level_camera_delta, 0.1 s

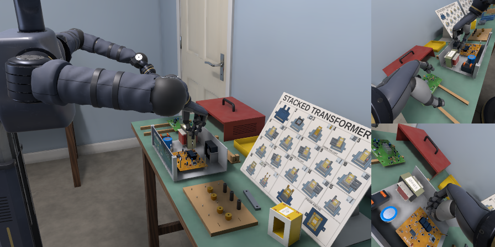R 20 475 1123, -1 100 0, 78 1 63, 3, tips 15 36 124, 24 54 126, 6 55 125, -10 42 58, -22 41 52. L -113 444 1390, 2 92 -40, -95 14 28, 86, tips 15 4 124, 24 -97 125, 6 -97 125, -10 -40 66, -22 -39 59. Base. Camera 1397, -1 37 93, 100 2 0

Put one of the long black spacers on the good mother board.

R497505506500500500497t501507498i499496498m500496499r500499501l501499500 L500500499500500500501t500500500i500500500m500500500r500500500l500500500 B500500500
